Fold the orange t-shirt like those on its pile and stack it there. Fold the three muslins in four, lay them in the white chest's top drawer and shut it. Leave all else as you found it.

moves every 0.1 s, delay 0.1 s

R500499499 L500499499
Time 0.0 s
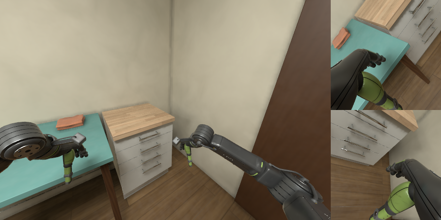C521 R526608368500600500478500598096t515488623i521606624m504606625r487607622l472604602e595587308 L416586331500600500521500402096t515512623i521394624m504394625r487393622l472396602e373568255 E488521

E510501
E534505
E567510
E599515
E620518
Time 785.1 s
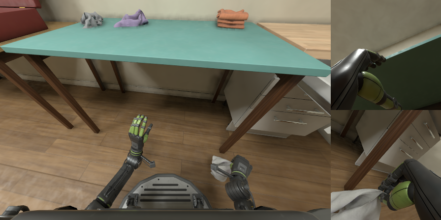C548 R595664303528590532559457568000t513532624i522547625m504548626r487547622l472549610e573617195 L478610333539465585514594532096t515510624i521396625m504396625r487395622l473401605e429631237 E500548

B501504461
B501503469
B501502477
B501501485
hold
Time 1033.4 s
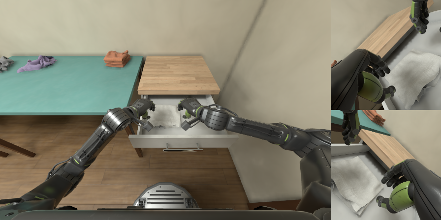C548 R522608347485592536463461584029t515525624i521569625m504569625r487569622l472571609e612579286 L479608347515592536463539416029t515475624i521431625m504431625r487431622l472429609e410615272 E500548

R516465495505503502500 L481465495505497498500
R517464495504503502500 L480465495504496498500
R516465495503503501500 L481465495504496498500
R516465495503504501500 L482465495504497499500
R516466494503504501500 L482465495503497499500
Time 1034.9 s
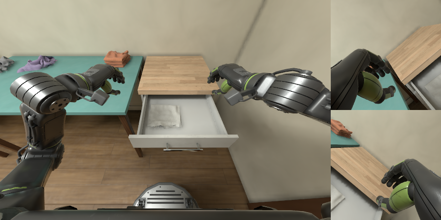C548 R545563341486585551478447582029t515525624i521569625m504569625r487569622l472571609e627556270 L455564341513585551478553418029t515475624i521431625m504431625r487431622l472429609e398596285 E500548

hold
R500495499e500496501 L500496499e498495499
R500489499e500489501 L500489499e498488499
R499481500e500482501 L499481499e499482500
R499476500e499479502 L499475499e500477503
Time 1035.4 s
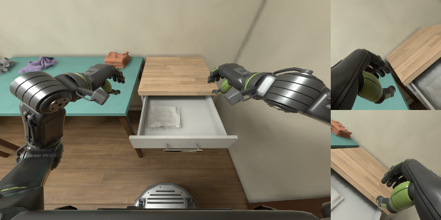C548 R545563341486585551478447582029t515525624i521569625m504569625r487569622l472571609e627557270 L455563341513585551478553418029t515475624i521431625m504431625r487431622l472429609e397596285 E500548

R500474499e499479502 L499474499e501476504
R500477499e500480500 L500478499e501479502
R500480499e500480500 L500480499e500481500
R499481499e500481500 L500481499e500481499
R499480499e500480500 L500480499e500481499
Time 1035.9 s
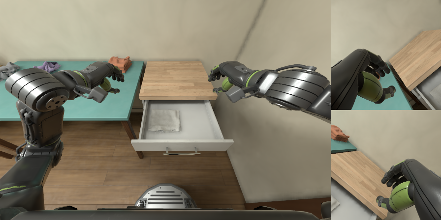C548 R545561341486585551478447582029t515525624i521569625m504569625r487569622l472571609e626557271 L455562341513585551478553418029t515475624i521431625m504431625r487431622l472429609e397595287 E500548

R500479499e500480500 L499479499e500480500
R500479499e500481500 L499479499e500480500
R500480498e500481500 L500480499e500481499
R499485498e501481499 L500485499e499484495
R500492499e501488499 L500492499e499492494
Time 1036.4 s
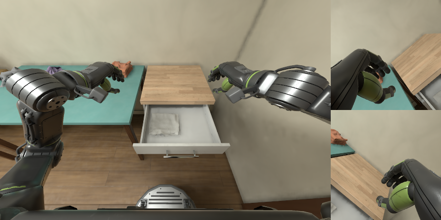C548 R545562341486585551478447582029t515525624i521569625m504569625r487569622l472571609e626557271 L455562341513585551478553418029t515475624i521431625m504431625r487431622l472429609e397595286 E500548

R500497499 Le499498497
hold
hold
hold
hold
B500501500
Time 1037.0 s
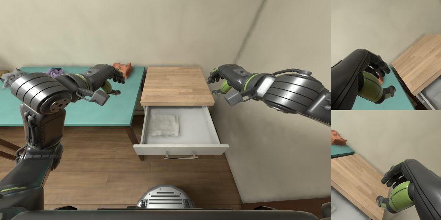C548 R545564341486585551478447582029t515525624i521569625m504569625r487569622l472571609e627557270 L455564341513585551478553418029t515475624i521431625m504431625r487431622l472429609e397596285 E500548

B501505500
B502509500
B503513500
B504517500
B505522500
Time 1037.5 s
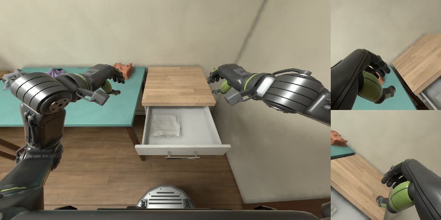C548 R545564341486585551478447582029t515525624i521569625m504569625r487569622l472571609e626557270 L455564341513585551478553418029t515475624i521431625m504431625r487431622l472429609e396596285 E500548

B506525500
B507529500
B508533500
B509536500
B510540500
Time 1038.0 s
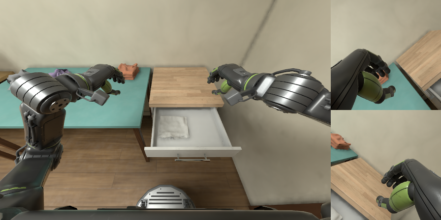C548 R545564341486585551478447582029t515525624i521569625m504569625r487569622l472571609e626557270 L455564341513585551478553418029t515475624i521431625m504431625r487431622l472429609e396596285 E500548

B510544500
B511546500
B512550500
B513553500
B513555500
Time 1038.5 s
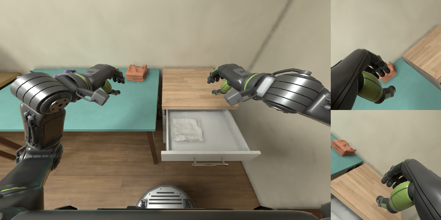C548 R545564341486585551478447582029t515525624i521569625m504569625r487569622l472571609e626557270 L455564341513585551478553418029t515475624i521431625m504431625r487431622l472429609e396596285 E500548

B513557500
B514561500
B515563500
B515564500
B516566500
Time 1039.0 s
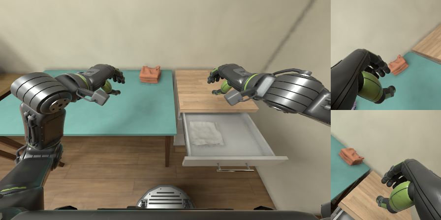C548 R545564341486585551478447582029t515525624i521569625m504569625r487569622l472571609e626557270 L455564341513585551478553418029t515475624i521431625m504431625r487431622l472429609e397596285 E500548

B516568500
B516569500
B517569500
B517570500
B517571500
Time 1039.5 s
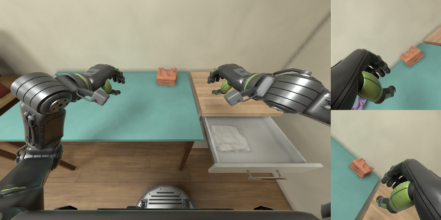C548 R545564341486585551478447582029t515525624i521569625m504569625r487569622l472571609e627557270 L455564341513585551478553418029t515475624i521431625m504431625r487431622l472429609e397596285 E500548

B517571500
B516570500
B516570500
B517570500
L499499499 B517569500
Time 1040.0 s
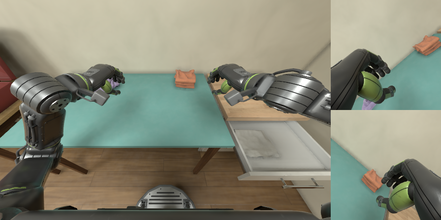C548 R545564341486585551478447582029t515525624i521569625m504569625r487569622l472571609e627557270 L455564341513585551478553418029t515475624i521431625m504431625r487431622l472429609e397596285 E500548

B516568500
B516567500
B515565500
B515563500
B514562500
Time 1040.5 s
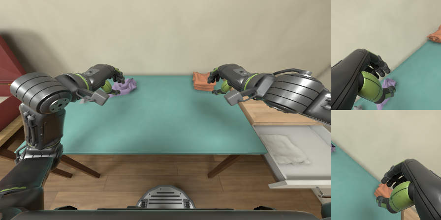C548 R545564341486585551478447582029t515525624i521569625m504569625r487569622l472571609e627557270 L455564341514585551478553418029t515475624i521431625m504431625r487431622l472429609e397596285 E500548

B514560500
B514556500
B513555500
B512552500
B511549500
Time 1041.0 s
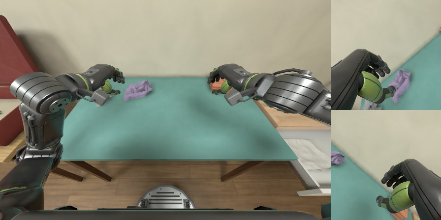C548 R545564341486585551478447582029t515525624i521569625m504569625r487569622l472571609e627557270 L455564341514585551478553418029t515475624i521431625m504431625r487431622l472429609e397596285 E500548

B511545501
B510542500
B509538500
B509535500
B508532500
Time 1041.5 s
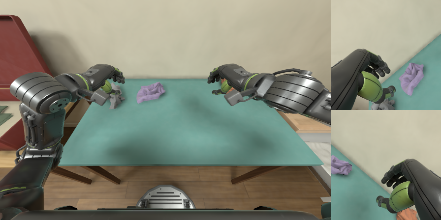C548 R545564341487585551478447582029t515525624i521569625m504569625r487569622l472571609e627556270 L455564341514585551478553418029t515475624i521431625m504431625r487431622l472429609e397595285 E500548

B506528500
B505524500
B505520500
B504516500
B503512500
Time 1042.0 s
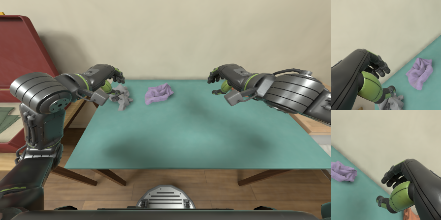C548 R545563341487585551478447582029t515525624i521569625m504569625r487569622l472571609e627557270 L455564341514585551478553418029t515475624i521431625m504431625r487431622l472429609e397596285 E500548

B502507500
hold
hold
hold
hold
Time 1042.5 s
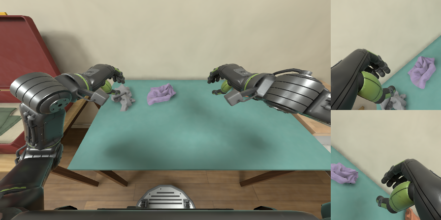C548 R545564341486585551478447582029t515525624i521569625m504569625r487569622l472571609e627557270 L455564341514585551478553418029t515475624i521431625m504431625r487431622l472429609e397596285 E500548

hold
hold
Rt502501500i500502500
Rt523512499i501515501m500510503r500503501
Rt545531488i503545494m500530504r499517502l498508500
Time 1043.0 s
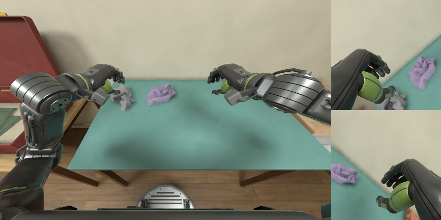C548 R545564341486585551478447582029t515525624i521569625m504569625r487569622l472571609e627557270 L455564341513585551478553418029t515475624i521431625m504431625r487431622l472429609e397596285 E500548

Rt549550472i505565478m500561494r497548496l493523496
Rt528560458i505558471m500570477r496562484l490540486
Rt497554458i503532478m500554472r496555475l491539481
Rt489532474i501511489l494529481
Rt491513490i499500500l498513489
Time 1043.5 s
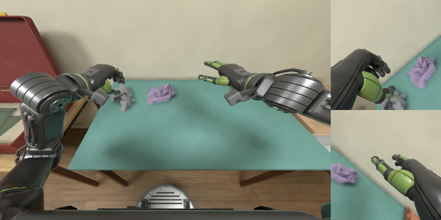C548 R545564341486585551478447582038t569589585i526640601m504645611r483631610l463608599e627557270 L455564341513585551478553418029t515475624i521431625m504431625r487431622l472429609e397596285 E500548

Rt500496504i495482515m500486511r500498502
Rt496482512i490451528m499441523r502465519l501486510
Rt485468513i492422525m501402499r505417509l508445515
Rt469458504i496423510m502410465r507405469l515422489
Rt468461493i500453500m503448450r506435449l514435462
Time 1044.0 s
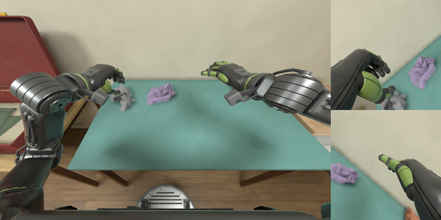C548 R545564341486585551478447582000t556586589i517598626m503595625r484605619l463603600e627557270 L455564341513585551478553418029t515475624i521431625m504431625r487431622l472429609e397596285 E500548

Rt472460491i500482497r503478456l512471458
Rt473460491i500494499r501498483l506496477
Rt473460491i499494499r500500495l501500493
R497501501t473458490m500500499l501500498
R490506506t475459491i498494498
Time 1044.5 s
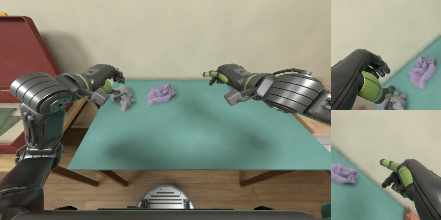C548 R545564341486585551478447582000t552587591i515561628m506543575r490540567l478539561e627557270 L455564341513585551478553418029t515475624i521431625m504431625r487431622l472429609e397596285 E500548

R483512511501499500500t485458486
R476517517501498500500t490465495i498495498l500500499
R472521521501498500500t495489498i497499499
R470522521501498500500t496494499
R470522520501498501500i497501500
